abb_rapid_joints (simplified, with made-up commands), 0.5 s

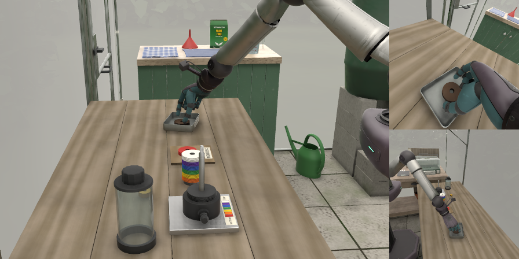R joints 27 57 -10 77 26 5 18, 653 -358 36, 33 16 -93, 44 -90 0, 41, tips 15 8 124, 15 85 125, 6 44 74, -10 40 66, -22 39 60. Torso joints 737. Base. Camera 424 1017 499, 13 -93 -35, -99 -13 0
MoveAbsJ [26.6,57.1,-9.8,76.9,26.1,4.9,17.5], v10, fine, tool0;
g_MoveTo 41.1;
Set_thumb [14.7,8.4,124.2];
Set_index [15.4,85.2,125.2];
Set_middle [6.3,43.9,74.2];
Set_ring [-10.0,40.4,66.0];
Set_little [-21.5,38.9,59.8];
Set_torso [737.3];
Set_base [0.0,0.0,0.0];

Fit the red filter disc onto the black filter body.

MoveAbsJ [46.0,49.6,19.7,87.6,14.5,5.0,-4.6], v300, fine, tool0;
g_MoveTo 43.8;
Set_thumb [14.7,6.5,124.2];
Set_index [14.4,87.2,125.2];
Set_middle [6.3,43.9,74.3];
Set_ring [-10.0,40.4,65.4];
Set_little [-20.7,39.0,59.2];
Set_base [0.0,-0.1,0.0];
